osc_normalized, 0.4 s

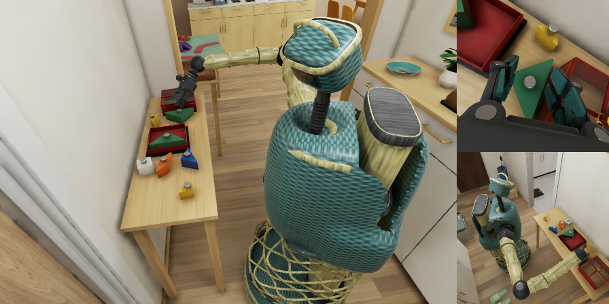R 770 -398 124, 46 42 -78, 67 -74 0, 56. Base. Camera 104 673 775, 26 -72 -65, -95 -30 -5

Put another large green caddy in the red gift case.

[0.052, 0.032, -0.120, 0.000, 0.000, 0.000, 0.00, 0.000, 0.000, 0.000]
